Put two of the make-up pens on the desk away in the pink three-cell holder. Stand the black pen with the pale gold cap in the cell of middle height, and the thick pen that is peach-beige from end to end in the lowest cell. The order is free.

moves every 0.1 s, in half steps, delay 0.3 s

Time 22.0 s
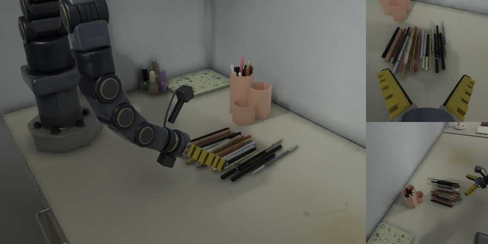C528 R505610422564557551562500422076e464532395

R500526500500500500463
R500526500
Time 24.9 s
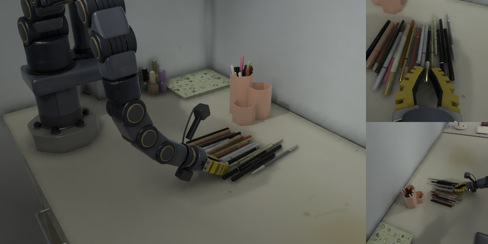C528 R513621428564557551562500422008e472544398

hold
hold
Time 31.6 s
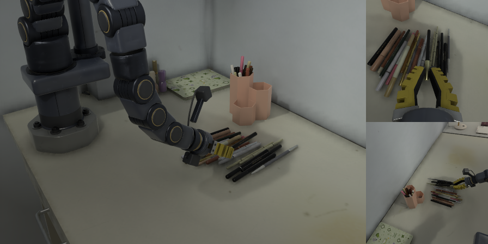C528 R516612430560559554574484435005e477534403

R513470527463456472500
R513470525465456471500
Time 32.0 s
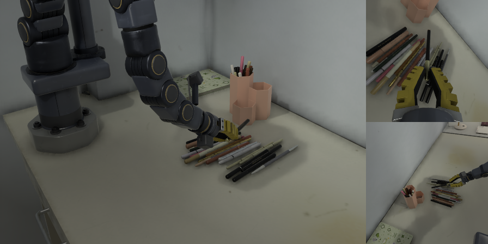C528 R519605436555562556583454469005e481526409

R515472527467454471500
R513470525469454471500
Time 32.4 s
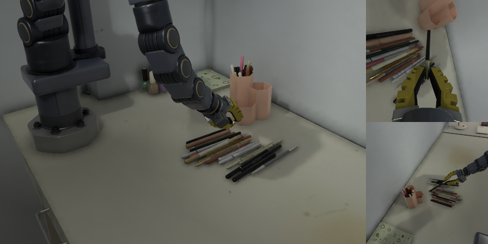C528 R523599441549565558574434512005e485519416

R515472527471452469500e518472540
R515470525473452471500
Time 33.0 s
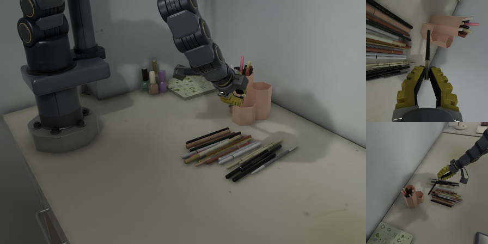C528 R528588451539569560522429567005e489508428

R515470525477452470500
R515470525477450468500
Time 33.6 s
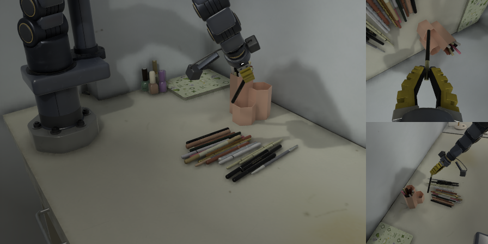C528 R532578459530573561456453577005e492501438

R512478517487462475500
R507484513490472483500
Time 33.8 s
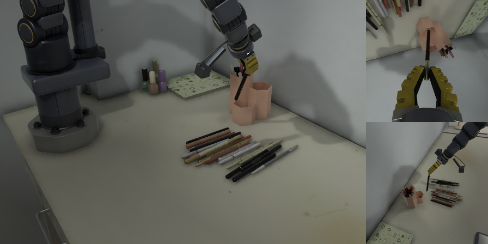C528 R533575461528574562442462572005e492498441

R503490510493482491500
R501496506498492496500
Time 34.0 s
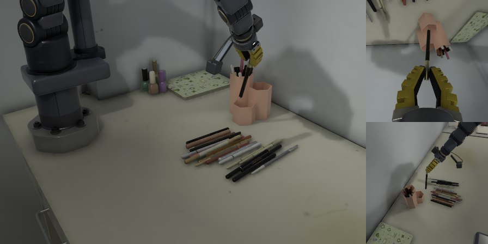C528 R535573463526574562428472564005e493497443

hold
hold
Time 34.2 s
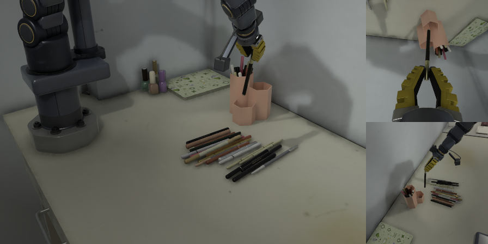C528 R535571464524575562422477558005e493496444

R509498507500500500500
R516498518500498500500
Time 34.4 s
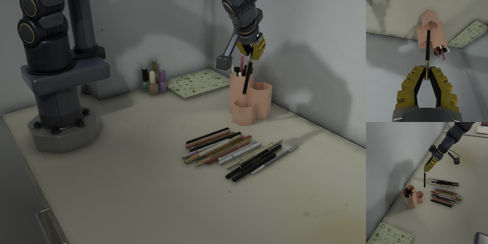C528 R535571464524575562422477558005e493496444

R528498535500496500500
R541498548500494500500
R548502555
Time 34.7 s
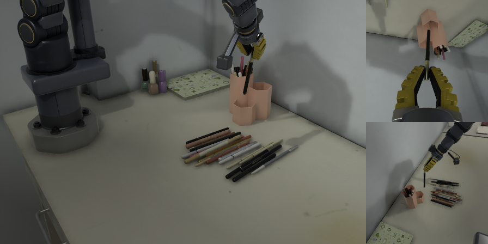C528 R537571466524575562422477558005e494496445

R544508556500498500500
R533518545
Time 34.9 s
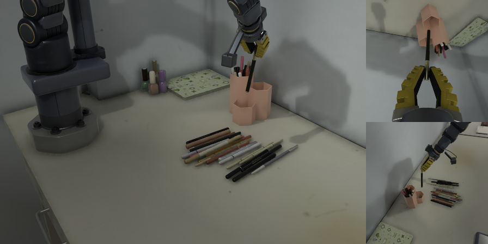C528 R540571470523575562421477556005e497498449

R519534532
R508552517500500500500
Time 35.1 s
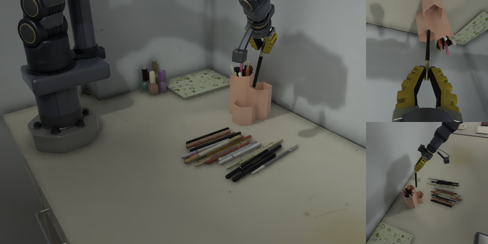C528 R546572478522575563420477555005e501500453

R501560508
R498562500
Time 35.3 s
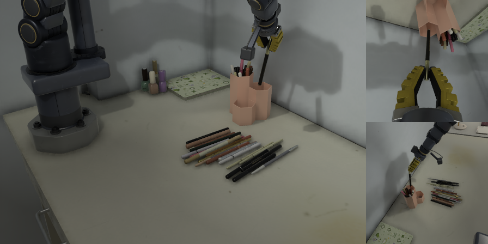C528 R548574481522575563420477555005e503503455

R498558500
R498546500
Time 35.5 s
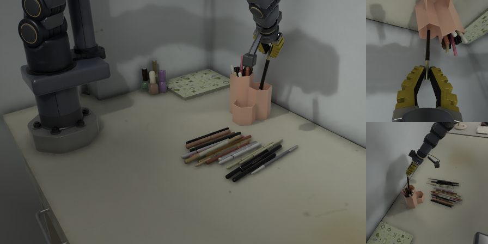C528 R549582482522575563420477555005e505507455

R500534500
R500522498500500500500
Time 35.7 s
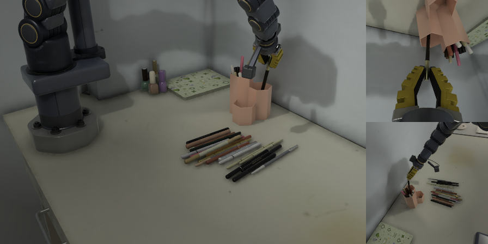C528 R549588482521575563420477555005e507512454

R500512500
R500506500
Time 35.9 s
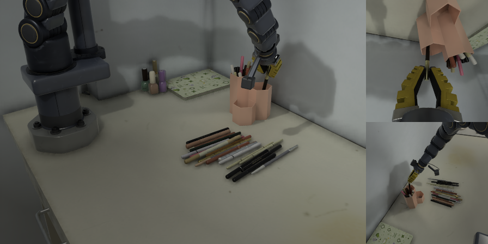C528 R548592482521575563419477555005e508515454

hold
hold
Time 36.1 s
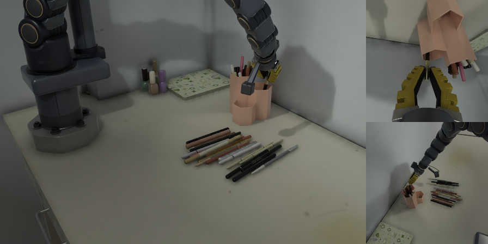C528 R549594482521575563419477555005e509516453

R498500500500500500513
hold
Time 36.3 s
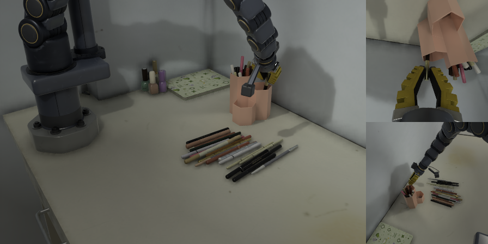C528 R549594482522575563419477555005e509516453

hold
hold
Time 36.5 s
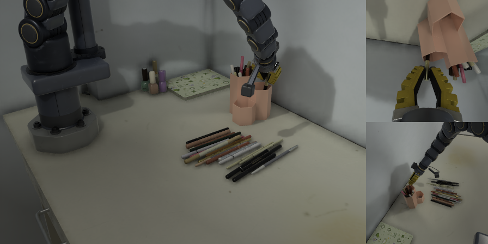C528 R548594482522575563419477555005e509516453

hold
hold
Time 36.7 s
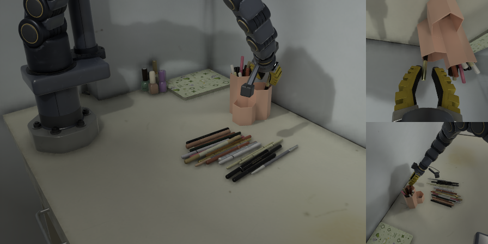C528 R548594482522575563419477555021e509516453

R500496496
R497488490
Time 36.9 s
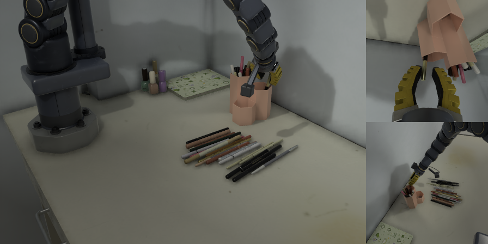C528 R548594482522575563419477555021e509516453

R494478481500500500509
R489466471
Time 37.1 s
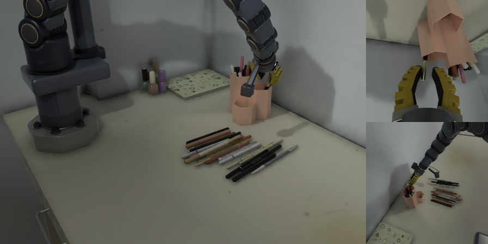C528 R548594482522575563419477555021e508516453

R489462467e481472488
R491466471
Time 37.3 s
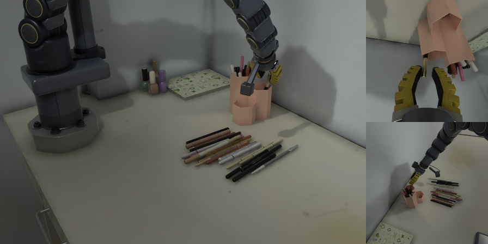C528 R548591480522575563419477555024e507514452

R494478481
R497490492
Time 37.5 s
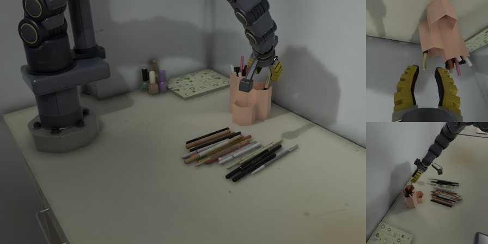C528 R546586476522575563419477555031e505511450

hold
hold
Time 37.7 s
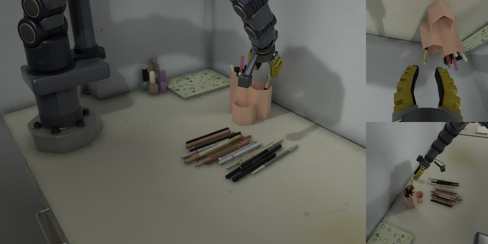C528 R546584474522575563419477555031e504509449

R500502500
hold
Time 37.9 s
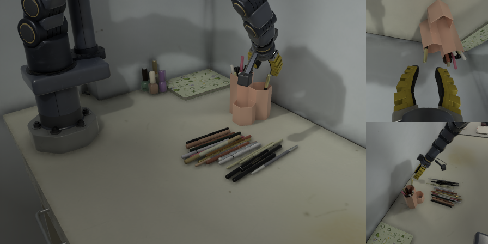C528 R545584474521575563419477555031e504509449

hold
R496502498502506504500
R489504495505514508500
R483508492507524513500
R477512488510534519500
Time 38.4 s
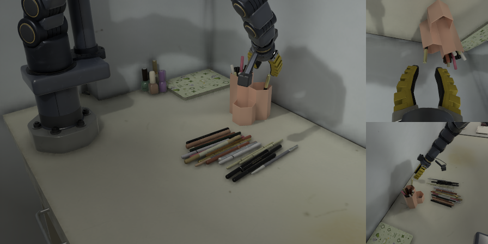C528 R545585474522574563422475557031e504509449

R469514487513542525500
R464516484515548529500
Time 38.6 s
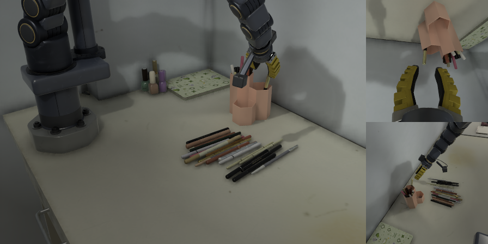C528 R543585473524574563427471562031e503508448

R464518482519550528500
R464518484519550528500
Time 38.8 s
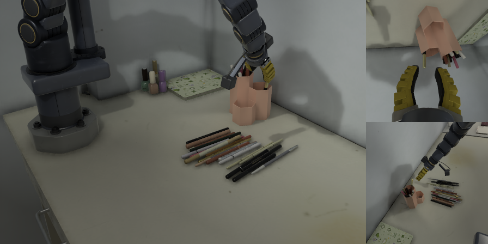C528 R540587471527573562441462571031e501508447

R464518484521550530500
R466518481521550528500
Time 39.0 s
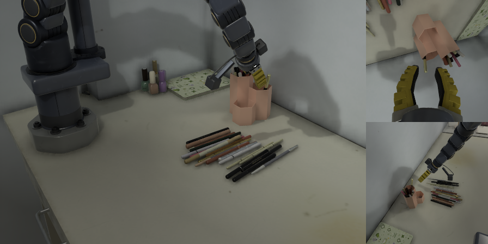C528 R536589469531572562460451577031e498509444

R464518482523550528500
R462518484525550528500
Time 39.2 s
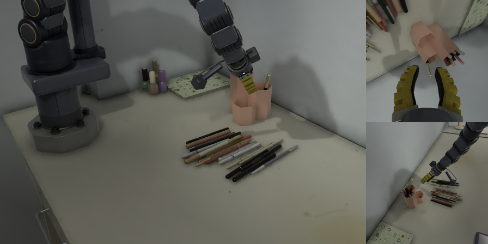C528 R531591466536571561487440579031e496509440

R464518482525548528500
R464518482525548528500e470518463
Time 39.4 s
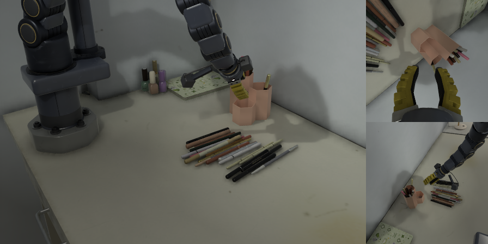C528 R528593465539570560503434575031e493511436

R466518481527548527500
R464518484529546527500
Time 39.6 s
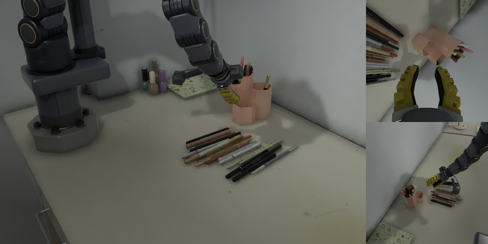C528 R524595463543569559524429566031e489513431

R464518482531546525500
R464516480531546525500
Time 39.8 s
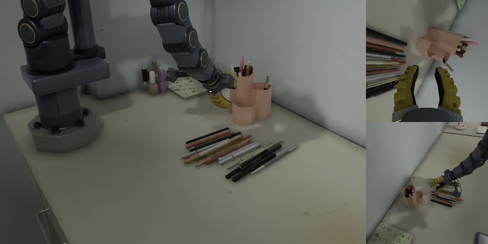C528 R520597461546568557542426553031e486515427

R464518482531546525500
R466518483533546525500
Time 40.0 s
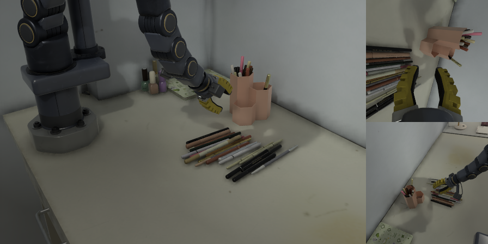C528 R516599459550566556558426535031e481519421

R464518482535544525500
R464518480535544523500e448536461
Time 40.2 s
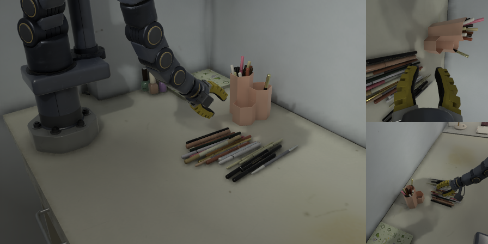C528 R512601457554564555569429515031e475522415

R464518482535544523500
R464518482536542522500
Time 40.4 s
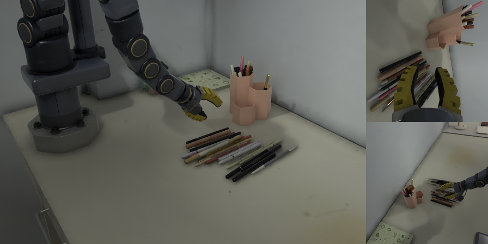C528 R508603455557562553576436494031e469527410

R464518482538542522500
R464518480540542522500
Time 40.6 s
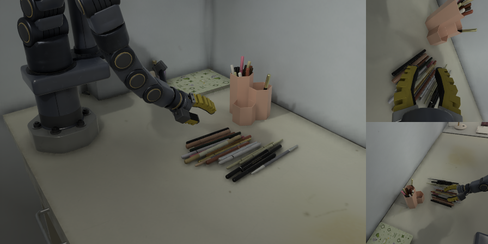C528 R503605452562560551578447467031e463531406

R466518479540540522500
R466518481538540520500
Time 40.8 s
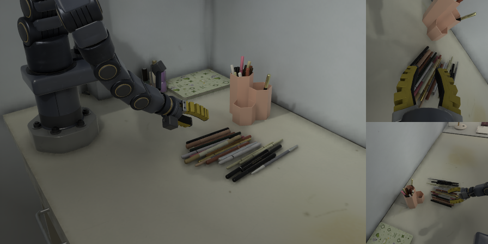C528 R500607450564558550576457452031e456535403

R468518483536536518500
R472514485532530515500
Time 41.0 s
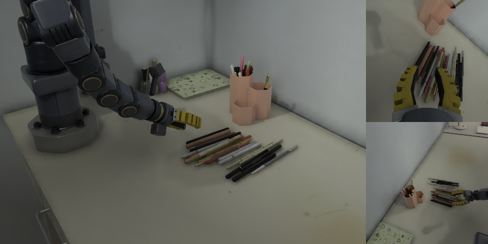C528 R496609448567556548571472435031e450540400

R481508490523522510500
R487506495515514507500
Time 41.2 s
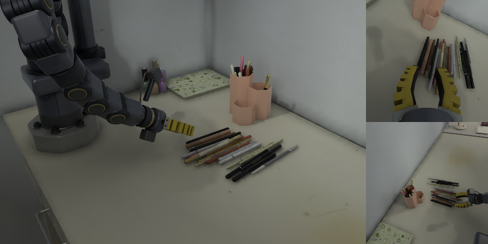C528 R492611446570554546562487422031e444544398

R494504497
hold
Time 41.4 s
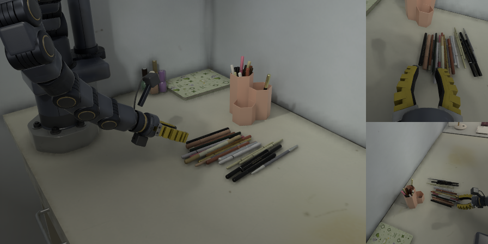C528 R490612445572553545554498416031e440546397

hold
hold
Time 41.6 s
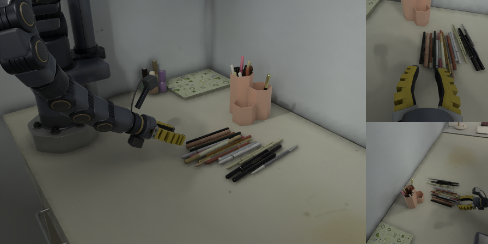C528 R489612445572553544552500415031e438547396

R496512498500500500480
R490524497
R485532495
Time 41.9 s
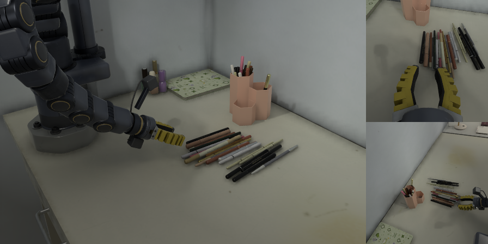C528 R489613445572553544552500415031e439547396

R485536493
R491532495
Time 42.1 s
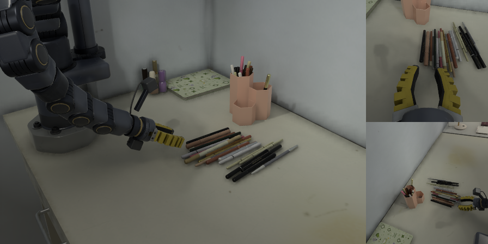C528 R488615445572553545552500415015e438549396

R498522500
R500514500
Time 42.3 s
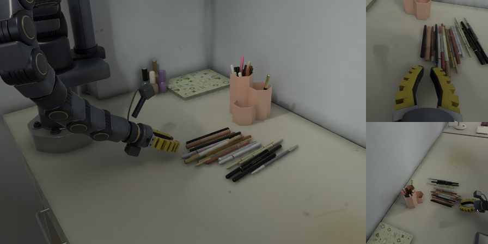C528 R487619444572553545553500415013e438553395

R500510500
hold
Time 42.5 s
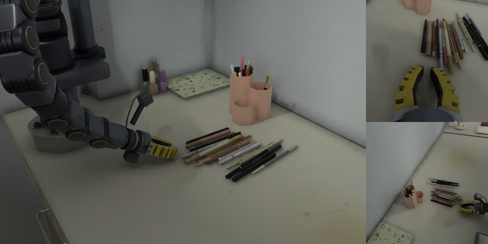C528 R486621444573552545553500415013e438555395

R500510500
R500510500498500502496
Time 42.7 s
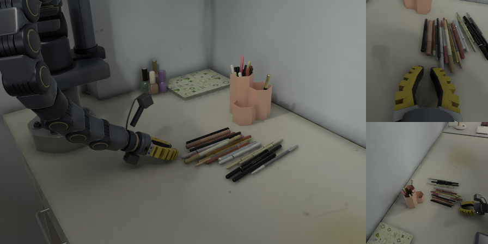C528 R486622444573552545553500415014e438556395

R500510500498500502508
hold
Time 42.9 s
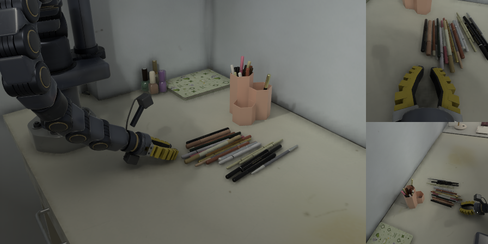C528 R486622444573552545552500415014e438556395

hold
hold
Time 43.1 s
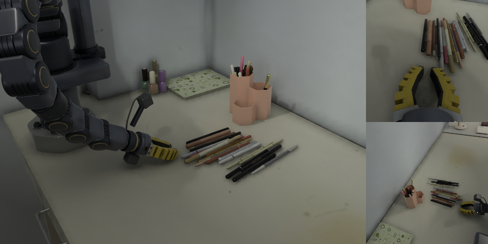C528 R486622444573552545552500415013e438556395

hold
R504508502
